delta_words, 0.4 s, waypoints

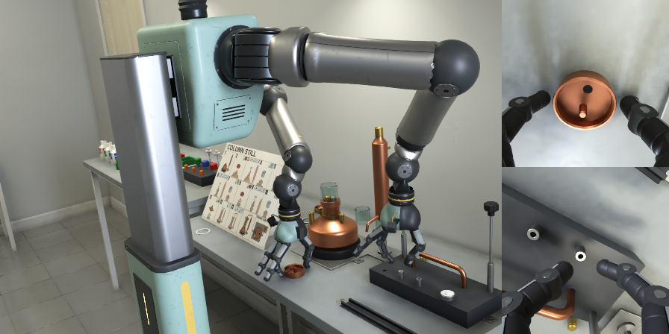R 300 582 1176, -6 100 2, -91 -6 40, 21, tips 0 -21 145, 23 101 130, 0 18 146, -23 100 131. L 48 655 1333, -1 100 -1, 86 2 51, 66, tips 0 43 145, 23 -102 129, 0 -41 146, -23 -102 129. Base. Camera 674, -3 26 97, 99 11 0

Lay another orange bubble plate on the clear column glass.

R close 8t500503500i500501500m500496499r500502499 L right 0 tipaway 0 close 11t500495500i500500500m500506500r500500500 B500500500
